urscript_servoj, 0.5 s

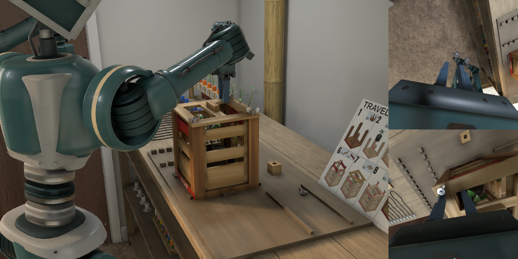R joints 109 14 -111 57 115 -88 80, 583 -107 268, -1 1 -100, -66 -75 0, 38. L joints 127 85 -98 120 109 -113 56, 315 379 328, 0 0 -100, 30 -95 0, 22. Torso joints 470. Base. Camera -555 -861 638, 75 58 -33, 60 -80 -4
servoj([1.9095, 0.2371, -1.9308, 0.9902, 2.0036, -1.5320, 1.4029]) # right
rq_move(166) # right
servoj([2.2244, 1.4776, -1.7150, 2.0859, 1.8973, -1.9766, 0.9741]) # left
rq_move(203) # left
set_torso([0.470])
set_base([0.000, 0.000, 0.0000])

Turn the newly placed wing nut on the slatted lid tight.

servoj([1.8438, 0.1435, -1.9148, 0.6939, 1.9788, -1.5931, 1.2035]) # right
rq_move(165) # right
servoj([2.2252, 1.4777, -1.7145, 2.0872, 1.8982, -1.9770, 0.9753]) # left
set_base([0.000, 0.000, 0.0005])
